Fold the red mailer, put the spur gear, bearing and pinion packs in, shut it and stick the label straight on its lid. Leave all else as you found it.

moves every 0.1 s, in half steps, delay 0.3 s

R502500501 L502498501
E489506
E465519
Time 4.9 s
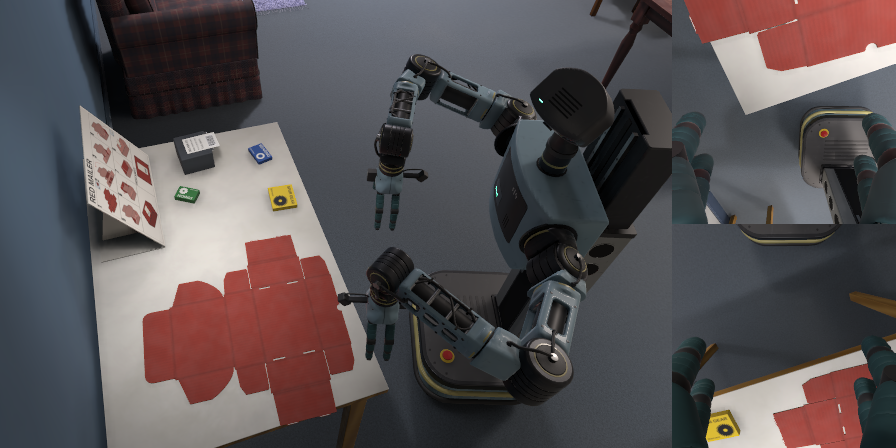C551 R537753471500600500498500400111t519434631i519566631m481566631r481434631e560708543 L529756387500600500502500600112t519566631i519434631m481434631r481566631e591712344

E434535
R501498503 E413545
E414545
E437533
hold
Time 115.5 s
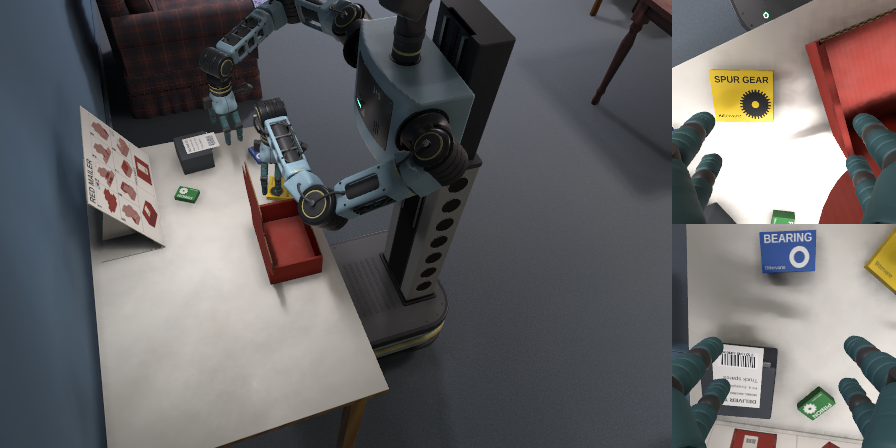C551 R427762550501600500551500414089t519447631i519553631m481553631r481447631e475694607 L464768509500600500493500400102t518559631i519441631m481441631r481559631e499722441

hold
hold
hold
hold
hold
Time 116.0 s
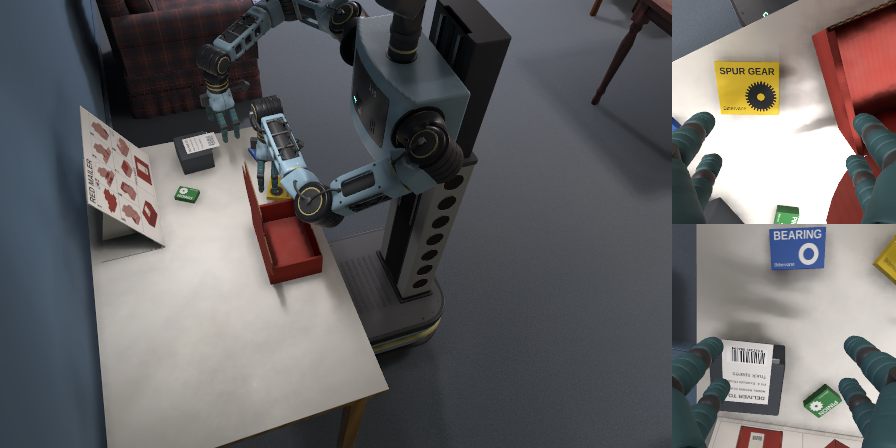C551 R425762551500600500551500414089t519447631i519553631m481553631r481447631e473694609 L463768510500600500493500400102t518559631i519441631m481441631r481559631e497722443

R534526505 L517528525
R565558513 L532558551
R592582522500498500500 L538584563
R601590527 L533588559
R605588533 L523566539
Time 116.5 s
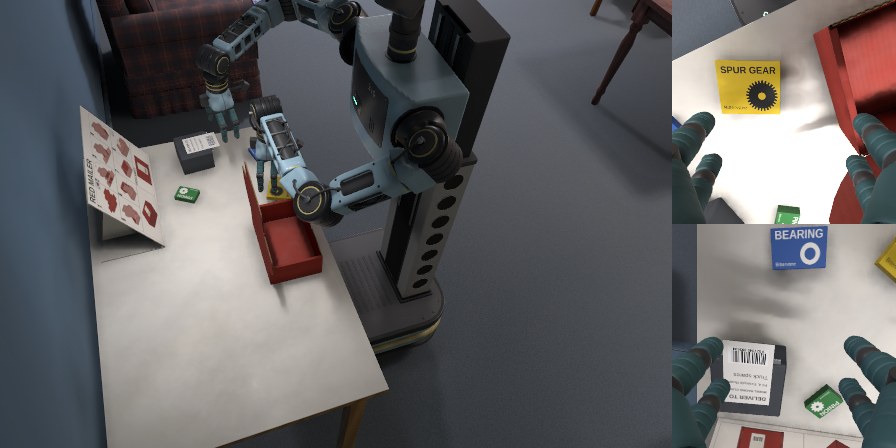C551 R426762551500600500551500414089t519447631i519553631m481553631r481447631e474694609 L462769511500600500493500400102t518559631i519441631m481441631r481559631e497722443

R603582532
R578556526500500500500
R548530514
hold
hold
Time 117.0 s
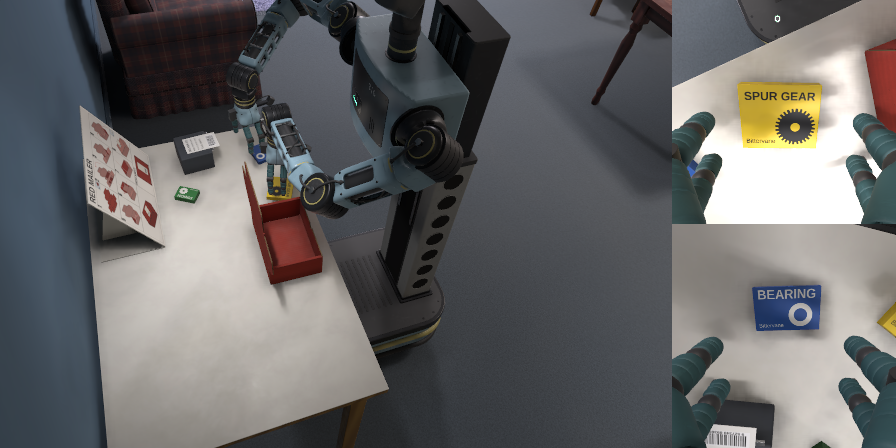C551 R444780557500600500552500415089t519447631i519553631m481553631r481447631e482692614 L468783521500600499493500400102t518559631i519441631m481441631r481559631e500725452

hold
hold
Le489488496
L502500501e472466491
Le456442487
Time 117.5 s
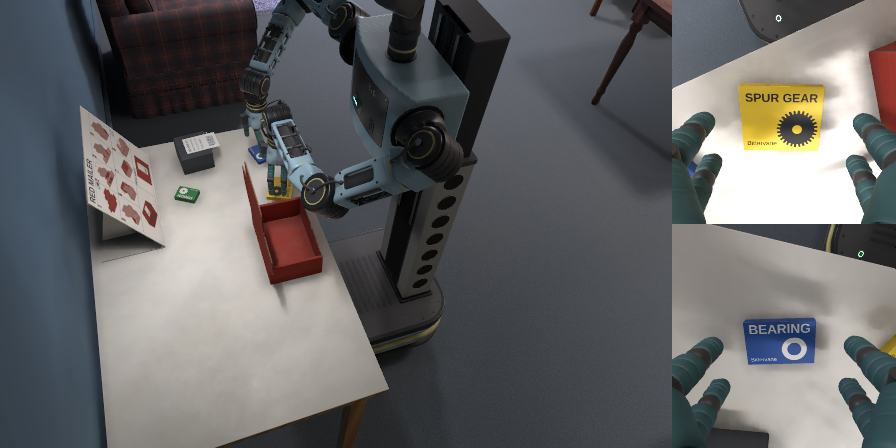C551 R450784558500600500552500415089t519447631i519553631m481553631r481447631e484691616 L468784522500600500493500400102t518559631i519441631m481441631r481559631e501726452

Le448424491
L501498498e449414496
R502508501t500498500i500502500m500502500r500498500 L501498496500492500500t500496500i500505500m500504500r500495500e458422501
R499528502500498500500 L501500496500478500500e474448502
R499544502500496500500 L501500496500464500500t500499500i500502500m500501500r500498500
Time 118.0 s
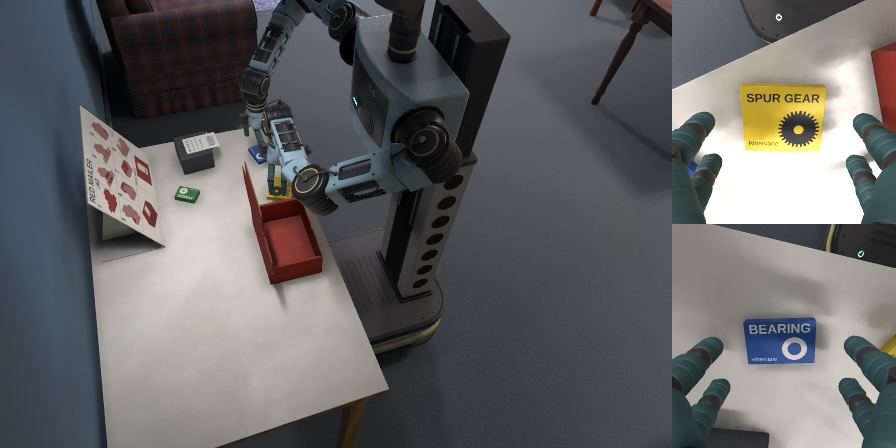C551 R450783558500600500552500415089t519447631i519553631m481553631r481447631e484691616 L468784522500600500493500400102t518559631i519441631m481441631r481559631e495719451

R500550500 L501502498503454499500t500496500i500507501m500507501r500492501
R503546499 L502502501503452499500t500499500i500503500m500503500r500497500
R503544499 L502502501502450501500t500494501i500510501m500510501r500490501
R503536499 L503502499500450500500t500500499i500498499m500498499r500503499
L501502498500450500500
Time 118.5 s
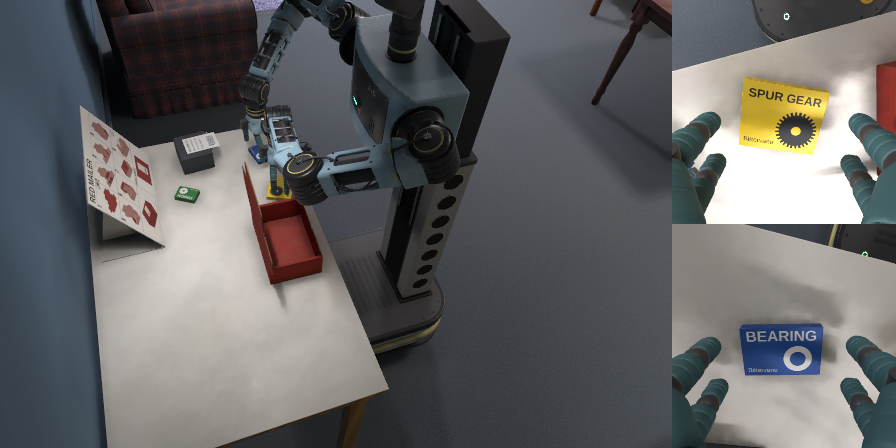C551 R449789559500600500553500415092t519446631i519554631m481554631r481446631e482694615 L468784522500600500508500400095t518556631i519445631m481444631r481555631e490709451

L503504499500450500500t500502499
L502504501500452500500i500497500r500503500
L502504501500452500500
L502502501500452500500
L503502499500450500500
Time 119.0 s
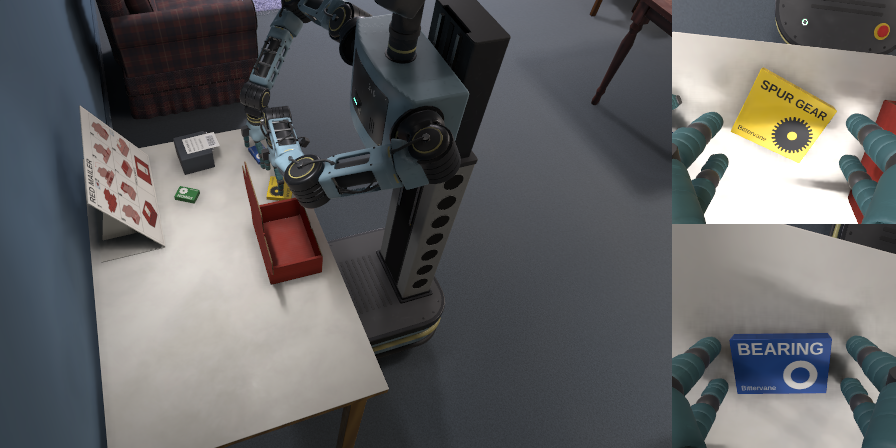C551 R449796559500600500553500415092t519446631i519554631m481554631r481446631e481698613 L468785522500600500544500410091t518554631i519447631m481446631r481554631e491712451

L503502499500450500500e504504501
L503502499500450500500
L503502499500452500500
L502502501502452501500
L502504501501452503500
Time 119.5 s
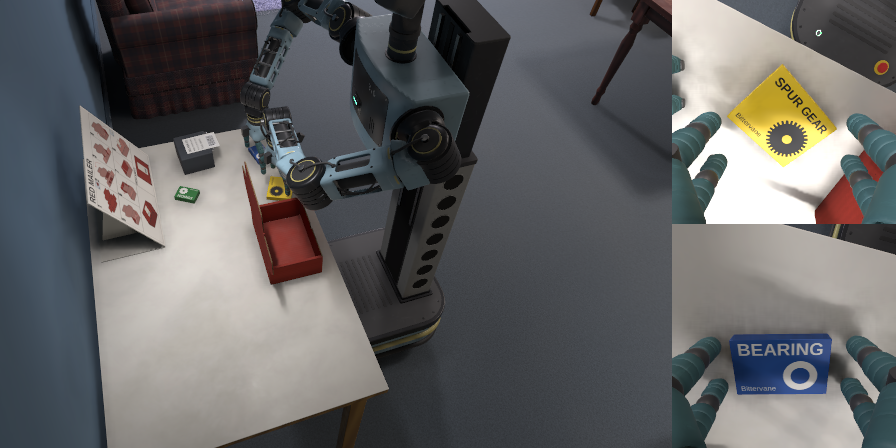C551 R449796559500600500553500415092t519446631i519554631m481554631r481446631e481698613 L468785522500600500571500430093t518554631i519445631m481445631r481555631e492714451

L503504499499450502500
L503502499500450500500
L502502501500450500500
L502504501502452501500e501502503
L502510501500454500500
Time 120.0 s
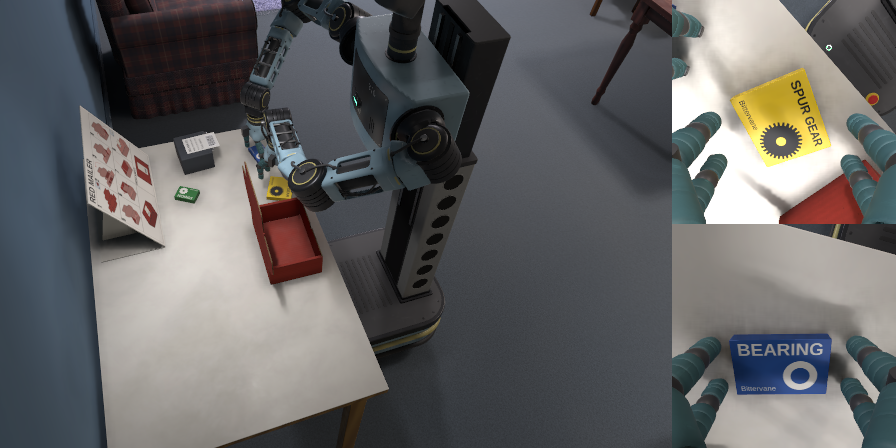C551 R449796559500600500553500415092t519446631i519554631m481554631r481446631e481698613 L468786522500600500590500457093t518554631i519445631m481445631r481555631e493715451

L501524498500462500500
L501536498500472500500
L503548499e508510513
L503546499e504504514
hold
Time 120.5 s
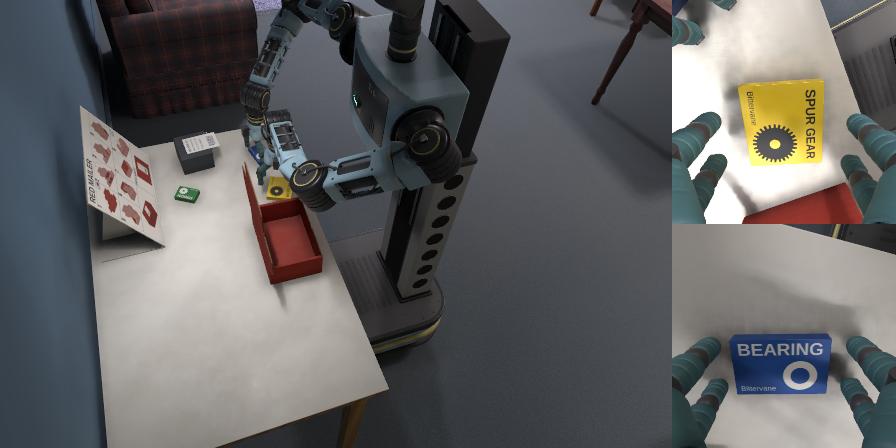C551 R449796559500600500553500415092t519446631i519554631m481554631r481446631e481698613 L468789522500600500599500487093t518554631i519445631m481445631r481555631e494717452

hold
hold
Rt500511500i500490500m500489500r500510500 Lt500488500i500510500m500511500r500490500
Rt500512500i500489500m500488500r500511500 Lt500487500i500512500m500512500r500488500
Rt500512500i500489500m500488500r500511500 Lt500487500i500511500m500512500r500489500
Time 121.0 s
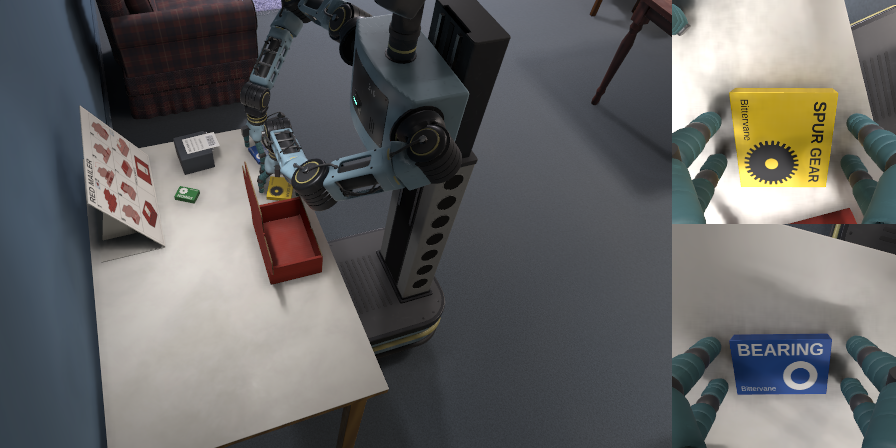C551 R449796559500600500553500415092t519446631i519554631m481554631r481446631e481698613 L468795522500600500600500492093t518554631i519445631m481445631r481555631e495718454

Rt500505500i500489500m500489500r500511500 Lt500495500i500511500m500511500r500489500
Rt500503500i500497500m500496500r500503500 Lt500499500i500499500m500501500r500496500
Rt500507500i500492500m500491500r500508500 Lt500499500i500501500m500501500r500499500
Rt500511499i500486499m500485499r500515499 Lt500494500i500507500m500507500r500494500
Rt500512499i500483499m500483499r500517499 Lt500489499i500515499m500515499r500487499
Rm500483499 L503500499500498500500t500487499i500519498m500520498r500482498
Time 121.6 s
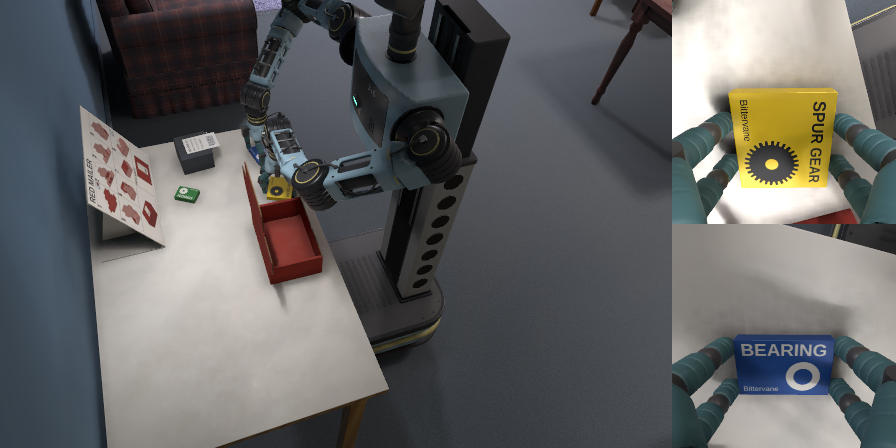C551 R449796559500600500553500415070t519457631i519544631m481543631r481456631e481698613 L468795522500600500600500492072t518543631i519455631m481456631r481543631e495718454

Rm500482499 Li500518499m500519499r500483499
Li500518499
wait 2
R503470499 L503460499
R503442499 L501420498
R507432492499504502500 L503388492500504500500
R512438483499508502500 L504382482500514500500
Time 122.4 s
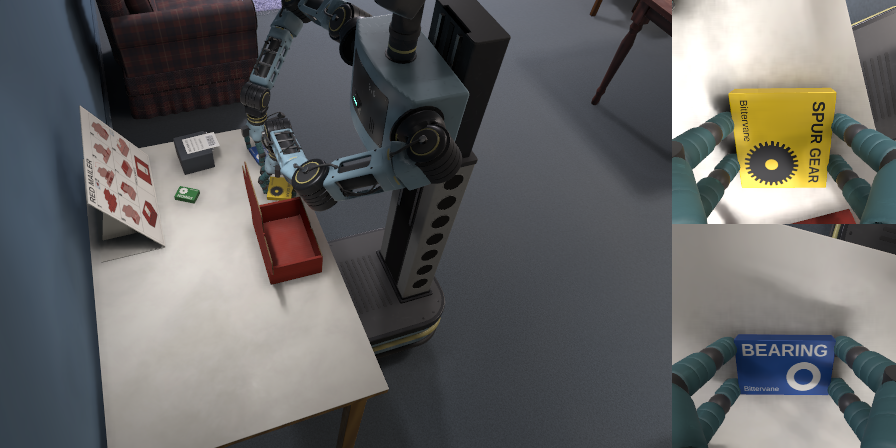C551 R449796559500600500553500415068t519459631i519543631m481543631r481458631e481698613 L468796522500600500600500492067t518541631i519457631m481458631r481542631e495718454

R518456470500512500500 L506402456500534500500
R523466461500514500500 L508430427500554500500e480460420
R527472450500514500500 L510458400500570500500
R532470443500516500500 L511476384498580499500
R537468434500516500500 L514486376498584499500
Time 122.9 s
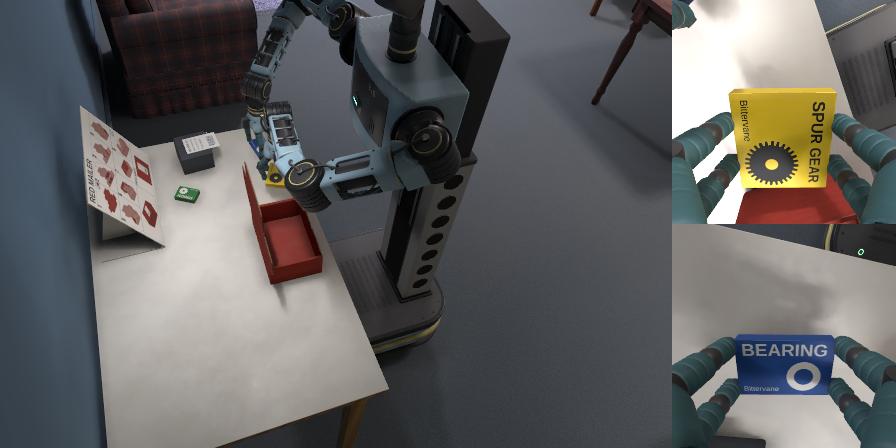C551 R451786557500600500550500414068t519459631i519543631m481543631r481458631e483693615 L468778520500600501599500486067t518541631i519457631m481458631r481542631e491712447

R541464427500516500500 L514490370498584499500
R544460420500516500500 L516492364498584499500
R548458413500516500500 L516494358498586499500e537458377
R551458403500516500500e454552449 L518496352498586499500
R553460404500516500500 L517494356498582499500
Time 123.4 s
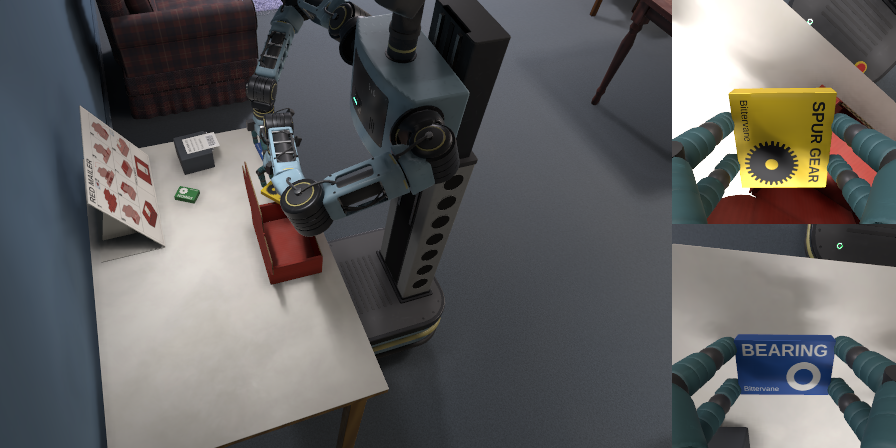C551 R457780546500600500541500409068t519459631i519543631m481543631r481458631e480696613 L470772499499600501579501439067t518541631i519457631m481458631r481542631e491706425

R541470427 L515496393498560499500
L510496438
R511492485
hold
hold
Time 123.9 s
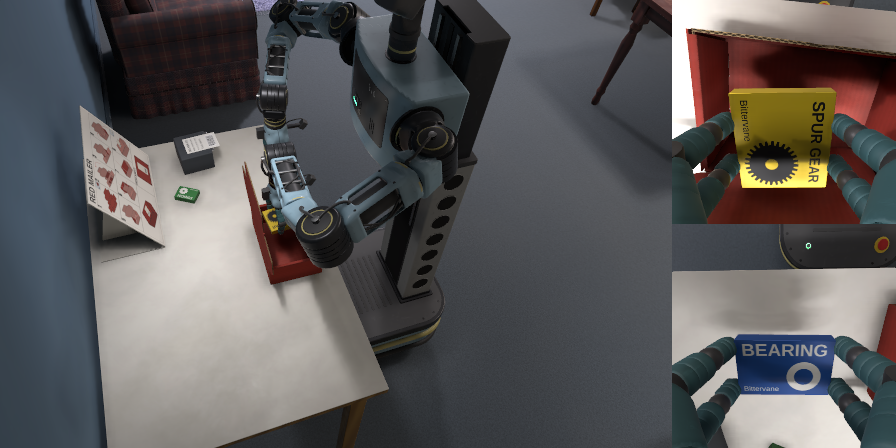C551 R466772528500600500531501405068t519459631i519543631m481543631r481458631e472706603 L472771472499600501536501407067t518541631i519457631m481458631r481542631e500698402

hold
hold
hold
L500500500
hold
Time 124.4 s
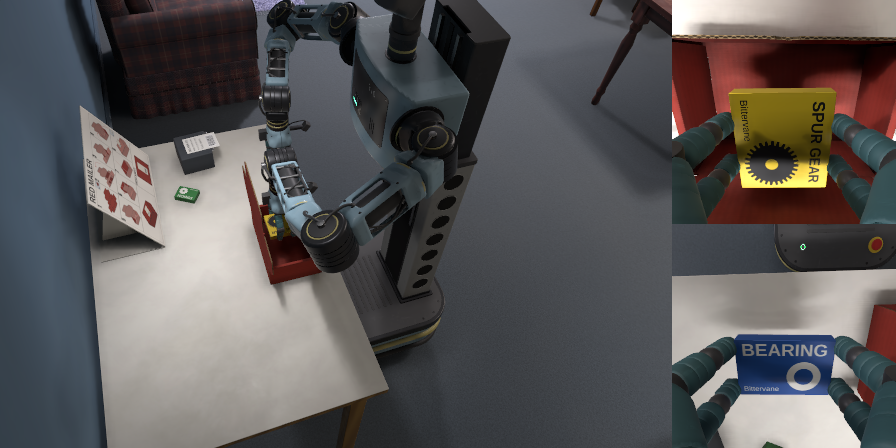C551 R467771526500600500530500405068t519459631i519543631m481543631r481458631e471707602 L473771469499600500530501405067t518541631i519457631m481458631r481542631e501697400

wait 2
L502526501
L502552501
L502574501
L503582499
L502582501500500500500
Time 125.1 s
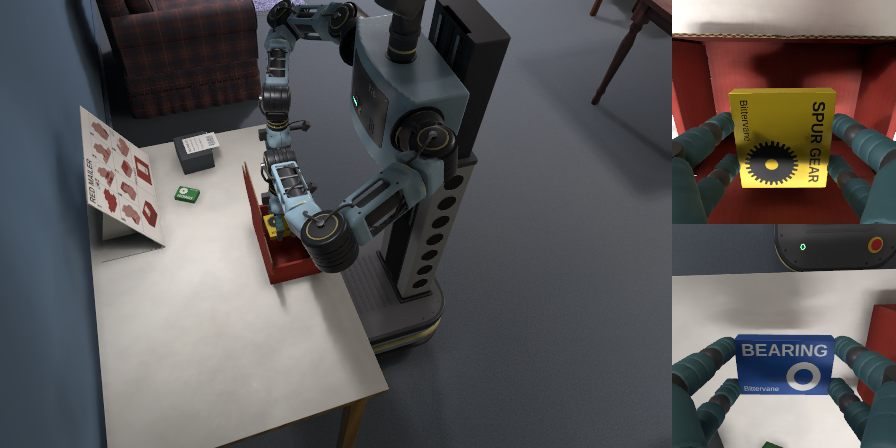C551 R467771526500600500530500405068t519459631i519543631m481543631r481458631e471707602 L473772469499600500530501405067t518541631i519457631m481458631r481542631e501698400

L503580499
L503570499
L503558499t500491499i500513499m500513499r500488499e499522516
L503536499t500497500i500504500m500504500r500496500
Lt500501500i500499500m500499500r500501500
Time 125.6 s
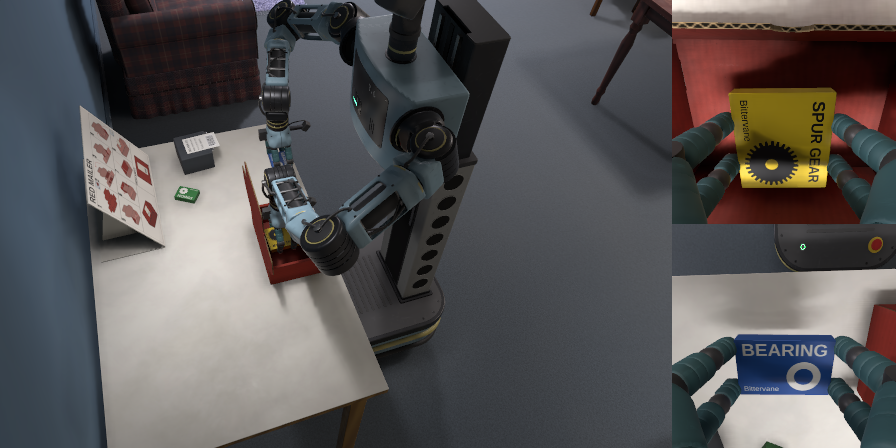C551 R467771526500600500530500405068t519459631i519543631m481543631r481458631e471707602 L473787469500600500531500405067t518541631i519457631m481458631r481542631e501705404

Lt500503500i500497500m500497500r500503500
Lt500505500i500495500m500495500r500505500
L502500501t500509500i500492500m500492500r500508500
Lt500507500i500494500m500494500r500506500
Lt500504500i500498500m500497500r500503500
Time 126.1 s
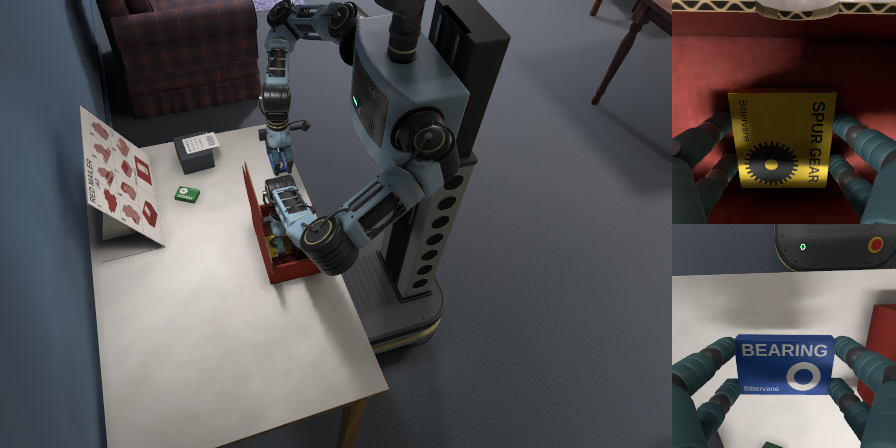C551 R467771526500600500530500405068t519459631i519543631m481543631r481458631e471707602 L473795469500600500531500405071t518543631i519455631m481456631r481544631e501708405

hold
Lt500499501m500501500
Li500501500
Lt500499500
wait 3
R504498461 L501454498
R508498425 L501408498t500493500i500506500m500506500r500495500
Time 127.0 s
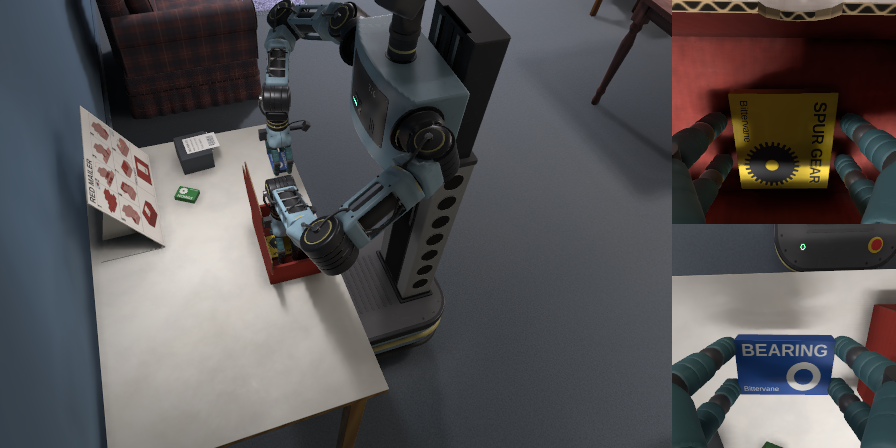C551 R467771526500600500530500405068t519459631i519543631m481543631r481458631e471707602 L473795469500600500531500405083t518549631i519450631m481450631r481550631e501708406

R511498392 L504370495t500487500i500512500m500512500r500489500
R513498380 L512364483t500487500i500512500m500512500r500489500
R515496379 L539394441t500488500i500512500m500512500r500489500
R515496379 L568432398t500488500i500512500m500512500r500489500e582448405
R515496379 L587466365t500488500i500512500m500512500r500488500e621454391
R513496378 L594482352t500488500i500512500m500512500r500488500
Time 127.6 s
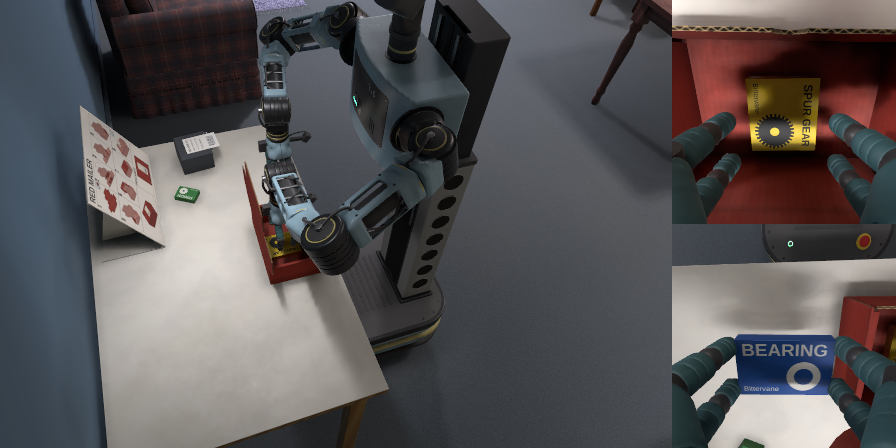C551 R468772513500600500530500405068t519459631i519543631m481543631r481458631e466716589 L473779469499600501531501405064t518539631i519459631m481459631r481542631e502701401

R513496378 L589490353t500495500i500512500m500512500r500488500
R513496380 L585494358t500495500i500505500m500506500r500492500
R513498380 L581498365t500497500i500505500m500506500r500494500
R513498386 L575500377t500498500i500503499m500503499r500497499
R510498419 L554502413t500495499i500509498m500509498r500492498
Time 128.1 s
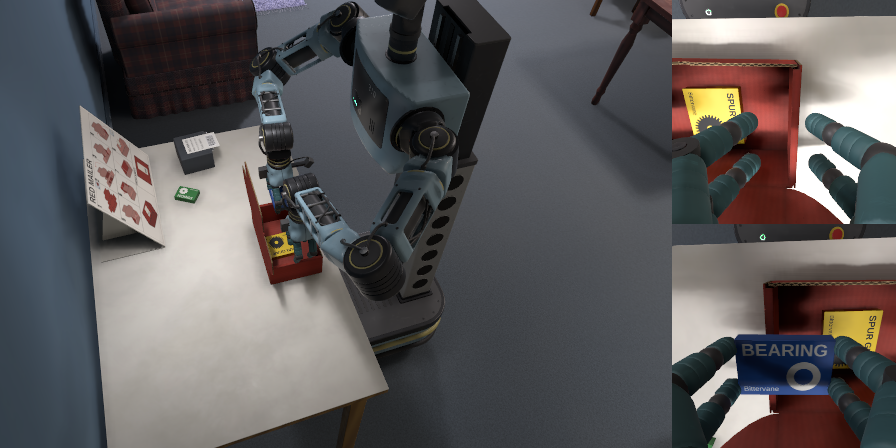C551 R470771489500600501530501405068t519459631i519543631m481543631r481458631e461723564 L487770445499600501530501405032t518522631i519475631m481475631r481527631e524692381

R507496454 L533500452t500498500i500503499m500503499r500496499
Lt500494499i500508498m500508498r500491498
Lt500501501i500498501m500497501r500501501
L502500501m500497501
R501500503498500499500 Lr500504501
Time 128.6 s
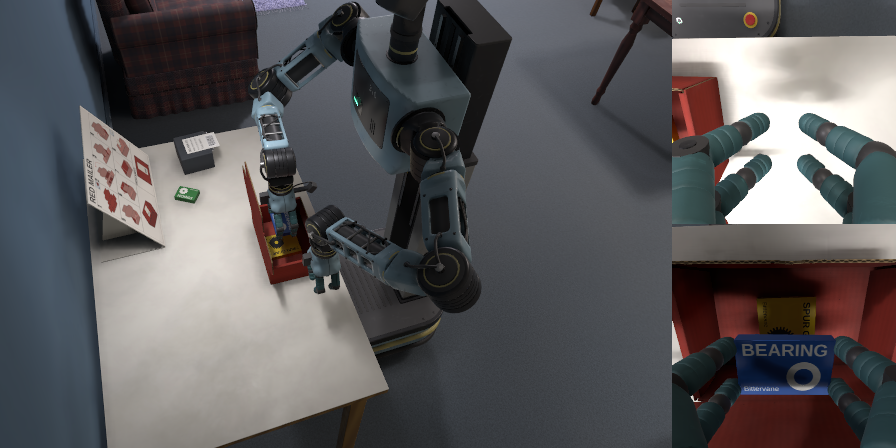C551 R472771469500600501530501405068t519459631i519543631m481543631r481458631e462724544 L499770423499600501530501405019t518518630i519483630m481483630r481518630e552688375

hold
hold
R499498502
hold
L501498503
